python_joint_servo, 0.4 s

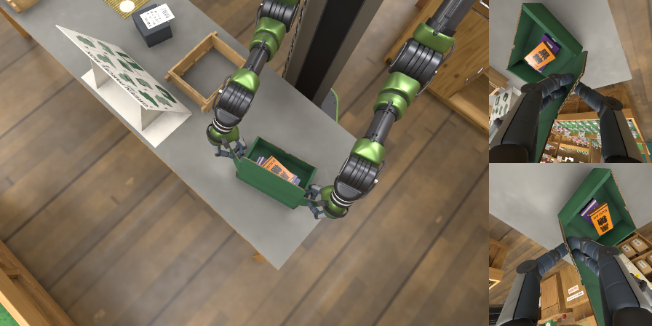R joints 15 -1 105 -12 -75 -123, 512 -311 187, 18 32 -93, -42 88 22, 0, tips 0 -9 144, 12 3 144, -12 8 146. L joints -24 29 64 -6 -61 -134, 632 -64 187, -13 -34 -93, 95 21 -21, 0, tips 0 8 145, 12 -4 145, -12 -12 146. Torso joints 801. Base. Camera 831 -288 1167, -29 1 -96, -12 99 5
right.servo_j([0.267, -0.021, 1.833, -0.214, -1.301, -2.139])
right.gripper.move(0.000)
right.move_thumb(0.000, -0.009, 0.144)
right.move_index(0.012, 0.003, 0.144)
right.move_middle(-0.012, 0.008, 0.146)
left.servo_j([-0.413, 0.503, 1.117, -0.106, -1.071, -2.347])
left.gripper.move(0.000)
left.move_thumb(0.000, 0.008, 0.145)
left.move_index(0.012, -0.004, 0.145)
left.move_middle(-0.012, -0.012, 0.146)
torso.move(0.801)
base.move(0.000, 0.000, 0.000)

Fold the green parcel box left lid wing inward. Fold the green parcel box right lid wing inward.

right.servo_j([0.062, -0.021, 1.832, -0.543, -1.632, -1.340])
right.move_thumb(0.000, 0.006, 0.137)
right.move_index(0.012, -0.007, 0.139)
right.move_middle(-0.012, -0.006, 0.140)
left.servo_j([-0.545, 0.442, 1.216, -0.478, -1.358, -1.523])
left.move_thumb(0.000, -0.009, 0.136)
left.move_index(0.012, 0.005, 0.141)
left.move_middle(-0.012, 0.001, 0.141)
